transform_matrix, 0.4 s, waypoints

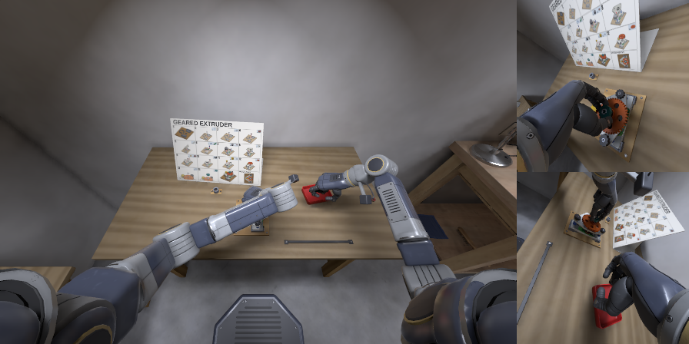R 486 -249 124, 0 1 -100, 34 94 1, 11, tips 17 29 107, 18 65 108, 6 44 74, -10 40 66, -21 39 59. L 469 3 100, 1 0 -100, -69 -73 0, 19, tips 17 -30 124, 23 -65 126, 4 -63 125, -10 -43 56, -22 -42 51. Base. Head 0 50. Camera 112 -3 733, 64 0 -77, 0 -100 0
right matrix: -0.942 0.336 -0.001 0.486 0.336 0.942 0.008 -0.249 0.004 0.007 -1.000 0.124; gripper: 0.011; thumb: 0.017 0.029 0.107; index: 0.018 0.065 0.108; middle: 0.006 0.044 0.074; ring: -0.010 0.040 0.066; little: -0.021 0.039 0.059
left matrix: 0.728 -0.685 0.006 0.469 -0.685 -0.728 -0.003 0.003 0.007 -0.002 -1.000 0.100; gripper: 0.019; thumb: 0.017 -0.030 0.124; index: 0.023 -0.065 0.126; middle: 0.004 -0.063 0.125; ring: -0.010 -0.043 0.056; little: -0.022 -0.042 0.051
base: 0.000 0.000 0.000
head: 0.000 0.873

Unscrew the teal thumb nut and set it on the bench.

right matrix: -0.942 0.336 -0.001 0.486 0.336 0.942 0.006 -0.249 0.003 0.006 -1.000 0.125; index: 0.017 0.065 0.108; middle: 0.006 0.044 0.073
left matrix: 0.726 -0.688 0.003 0.468 -0.688 -0.726 -0.001 0.003 0.002 -0.001 -1.000 0.099; gripper: 0.005; thumb: 0.017 -0.055 0.115; index: 0.021 -0.047 0.120; middle: 0.006 -0.053 0.121; little: -0.021 -0.041 0.052
